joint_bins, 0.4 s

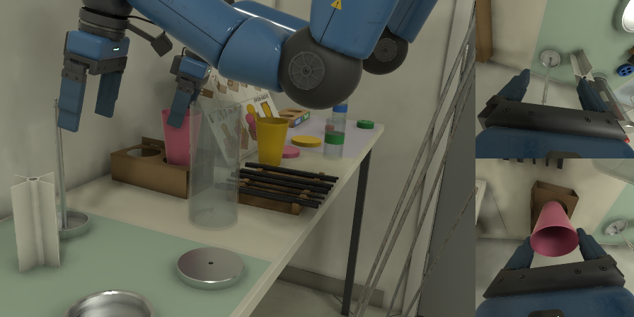R joints -21 15 92 0 -89 0, 556 -31 157, 28 11 -95, -36 93 0, 83. L joints 1 12 106 -3 -105 12, 541 239 207, 22 6 -97, -26 97 0, 94. Torso joints 789. Base. Camera 30 747 362, 43 -85 -30, -89 -46 4

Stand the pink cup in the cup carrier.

128 126 104 128 155 128 218 128 128 128 128 128 128 254 128 128 128 128
